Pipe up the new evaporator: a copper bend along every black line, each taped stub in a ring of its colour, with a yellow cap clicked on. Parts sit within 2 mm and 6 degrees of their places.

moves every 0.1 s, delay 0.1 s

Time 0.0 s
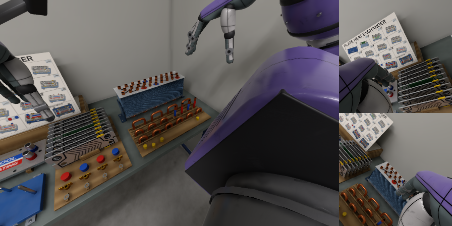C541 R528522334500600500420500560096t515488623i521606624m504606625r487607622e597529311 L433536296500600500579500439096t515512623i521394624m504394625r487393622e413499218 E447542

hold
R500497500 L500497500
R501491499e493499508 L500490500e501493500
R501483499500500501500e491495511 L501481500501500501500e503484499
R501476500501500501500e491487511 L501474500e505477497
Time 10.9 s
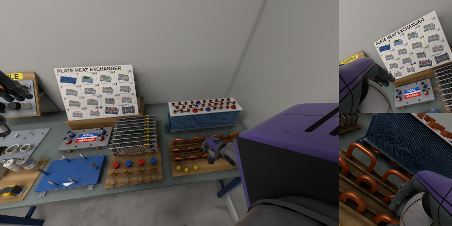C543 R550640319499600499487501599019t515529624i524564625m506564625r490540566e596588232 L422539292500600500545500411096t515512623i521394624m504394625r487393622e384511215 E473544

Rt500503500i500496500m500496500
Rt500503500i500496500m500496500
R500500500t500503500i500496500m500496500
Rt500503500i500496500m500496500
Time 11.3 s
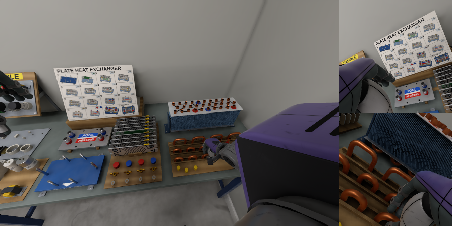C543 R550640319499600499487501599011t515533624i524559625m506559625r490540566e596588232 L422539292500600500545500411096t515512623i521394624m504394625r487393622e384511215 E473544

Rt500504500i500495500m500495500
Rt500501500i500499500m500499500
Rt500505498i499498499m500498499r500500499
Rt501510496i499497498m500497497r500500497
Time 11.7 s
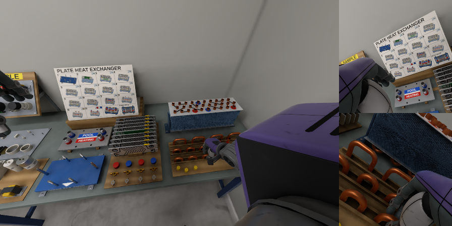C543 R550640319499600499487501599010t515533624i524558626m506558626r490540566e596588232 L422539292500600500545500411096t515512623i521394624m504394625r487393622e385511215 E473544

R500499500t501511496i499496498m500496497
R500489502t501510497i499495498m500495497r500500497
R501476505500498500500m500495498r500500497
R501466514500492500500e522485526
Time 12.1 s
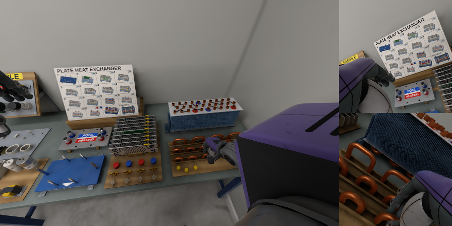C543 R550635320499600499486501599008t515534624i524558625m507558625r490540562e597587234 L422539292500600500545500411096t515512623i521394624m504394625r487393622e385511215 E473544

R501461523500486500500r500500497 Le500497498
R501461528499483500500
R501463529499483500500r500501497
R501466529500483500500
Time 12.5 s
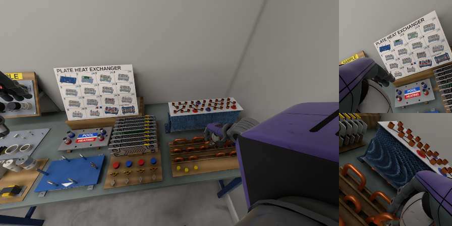C543 R551618330500600498464502593008t515534624i524558625m507558625r490541559e609576252 L422539292500600500545500411096t515512623i521394624m504394625r487393622e385510214 E473544

R501468528500482500500
R502469528500482500500r500501498
R502469527500483500500
R501471527500483500500
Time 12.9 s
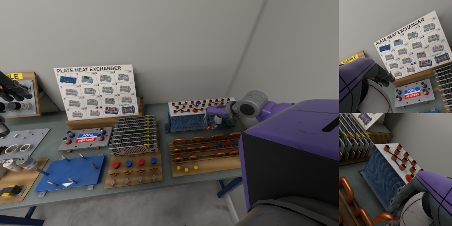C543 R552604343501600498440502580008t515534624i524558625m507558625r490542557e614563267 L422539292500600500545500411096t515512623i521394624m504394625r487393622e385510214 E473544

R500472529500482500500
R499474532499482500500
R499479533499483500500
R500486528500487500500e496449530
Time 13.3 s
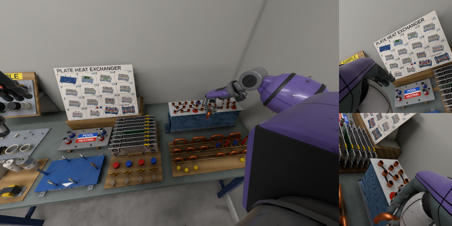C543 R552593356502600498421503561008t515534624i524558625m507558625r490542556e613546284 L422539292500600500545500411096t515512623i521394624m504394625r487393622e385510214 E473544

R504492520500492501500e495434523
R502496517500494501500e488432523 L500500499e501500500
R499497518501494500500
R496499519500493500500
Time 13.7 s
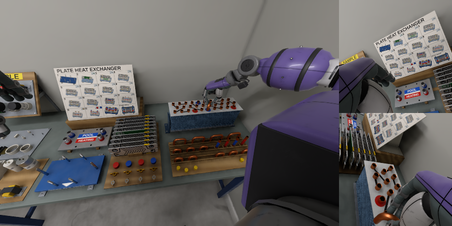C543 R552591365502600498415503552008t515534624i524558625m507558625r490542556e608521294 L422539292500600500545500411096t515512623i521394624m504394625r487393622e385510215 E473544

R499497528500491500500
R499501535500489500500
R497505531500491500500
R497510521501495500500
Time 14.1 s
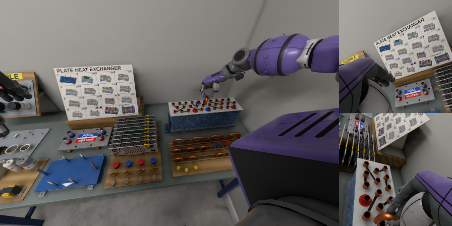C544 R552591378503600498408503540008t515534624i524558625m507558625r490542556e596517306 L422539292500600500545500411096t515512623i521394624m504394625r487393622e385510214 E473544

R500508510
hold
hold
hold
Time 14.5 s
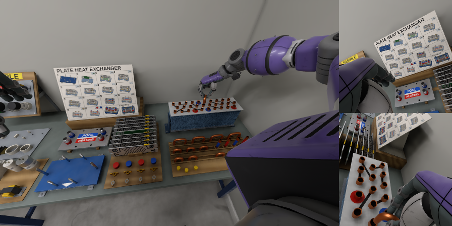C543 R551593380503600499408503539008t515534624i524558625m507558625r490542556e593518309 L422539292500600500545500411096t515512623i521394624m504394625r487393622e385510214 E473544

hold
R500502500499500502500
R502504500499499504500
R502505499500499504500
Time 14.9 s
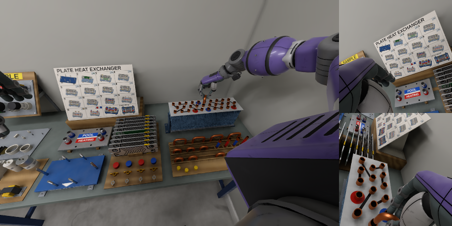C543 R552594380500600499408501538008t515534624i524558625m507558625r490542556e593519309 L422539292500600500545500411096t515512623i521394624m504394625r487393622e385510214 E473544

R501505500
R500505500
R500505500
R500505500
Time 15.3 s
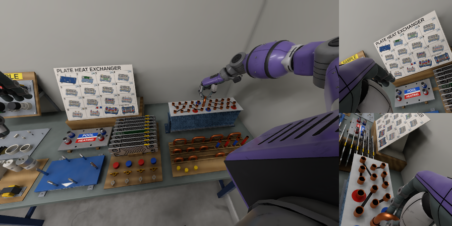C543 R552596380498600499408499538008t515534624i524558625m507558625r490542556e594521309 L422539292500600500545500411096t515512623i521394624m504394625r487393622e385510214 E473544

R500505500
R500504500
R500503500
R500502500
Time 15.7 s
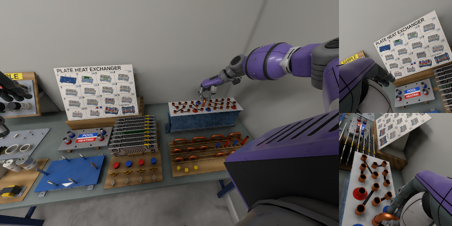C543 R552598380498600499408499538008t515534624i524558625m507558625r490542556e593522309 L422539292500600500545500411096t515512623i521394624m504394625r487393622e385510214 E473544

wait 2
Rt501506499i499497499m499496499r500501500
Rt500502500i500499500m500499500r500501500
Rt500499500i500501500m500501500r500499500
Ri500501500m500502500r500499500
Rt500498500i500502500m500502500
Rt500498500i500503500m500503500
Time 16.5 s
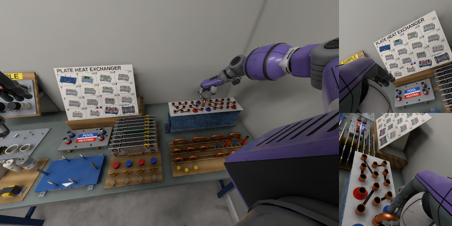C543 R552598380498600499407499538011t515533624i524559625m506559625r490542556e593522309 L422539292500600500545500411096t515512623i521394624m504394625r487393622e385510214 E473544

Rt500494500i500508500m500508500r500500502
Rr500499505
Rr500498506
Ri500502500r500499506
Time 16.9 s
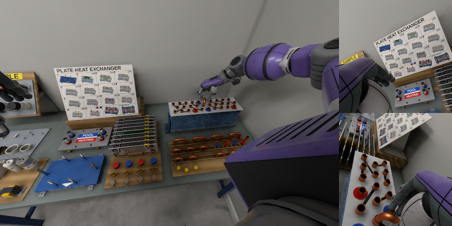C543 R552598380498600499408499538024t515527624i524566625m506567625r490541560e593522309 L422539292500600500545500411096t515512623i521394624m504394625r487393622e385510214 E473544

Rr500500505
Rr500500503
R499499498
R497494488500501500500r500500501
